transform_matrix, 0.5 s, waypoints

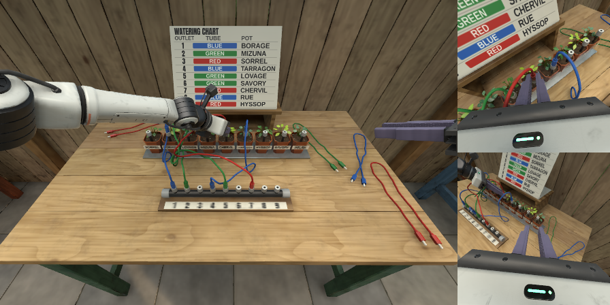R 513 -379 287, 70 45 -56, 54 -84 0, 24. L 704 15 138, 62 -36 -69, -50 -86 0, 12. Base. Head 0 45. Camera 149 0 577, 70 0 -71, 0 -100 0
right matrix: 0.467 0.541 0.699 0.513 0.304 -0.841 0.447 -0.379 0.830 0.004 -0.557 0.287; gripper: 0.024
left matrix: 0.599 -0.504 0.623 0.704 -0.348 -0.864 -0.364 0.015 0.722 0.002 -0.692 0.138; gripper: 0.012
base: 0.000 0.000 0.000
head: 0.001 0.792

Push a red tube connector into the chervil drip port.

right matrix: 0.469 0.541 0.698 0.514 0.304 -0.841 0.448 -0.380 0.829 0.003 -0.559 0.285
left matrix: 0.605 -0.504 0.616 0.703 -0.355 -0.864 -0.358 0.015 0.713 -0.002 -0.701 0.131; gripper: 0.000
